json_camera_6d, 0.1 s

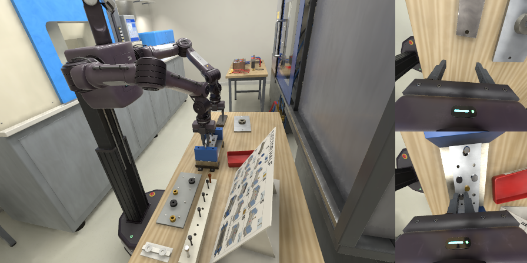R 44 58 971, 12 86 50, 96 2 -27, 12. L 124 -81 1214, 11 87 49, 96 3 -26, 72. Base. Camera 624, -10 -87 -49
{"right": {"position": [0.044, 0.058, 0.971], "rotation": [0.242, -0.509, 0.826, 0.963, 0.023, -0.268], "gripper": 0.012}, "left": {"position": [0.124, -0.081, 1.214], "rotation": [0.241, -0.498, 0.833, 0.965, 0.029, -0.262], "gripper": 0.072}, "base": [0.000, 0.000, 0.000]}

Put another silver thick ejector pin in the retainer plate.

{"right": {"position": [0.044, 0.059, 0.972], "rotation": [0.242, -0.510, 0.825, 0.964, 0.026, -0.266], "gripper": 0.026}, "left": {"position": [0.124, -0.081, 1.215], "rotation": [0.241, -0.499, 0.832, 0.965, 0.029, -0.262], "gripper": 0.072}, "base": [0.000, 0.000, 0.000]}
